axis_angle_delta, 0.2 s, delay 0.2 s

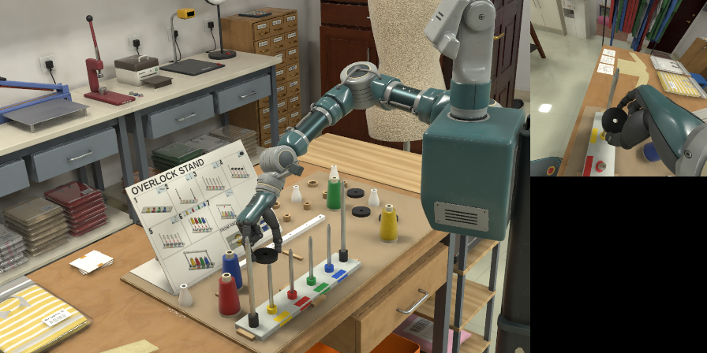R 463 128 185, -33 23 -92, 50 87 3, 35, tips 15 11 124, 15 77 125, 6 45 63, -10 43 56, -22 42 51. Base. Camera -174 1250 941, 44 -80 -40, -89 -46 -6

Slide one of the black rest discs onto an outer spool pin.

position: -1.1 0.8 -3.2; rotation: 0.08 -1.00 0.04 0.3; gripper: 2.0; thumb: 0.2 2.3 -0.4; index: 0.2 -2.2 -0.5; middle: 0.0 -0.1 0.1; ring: 0.0 -0.1 0.0; little: 0.0 0.0 0.0
base: 0.0 0.0 0.0
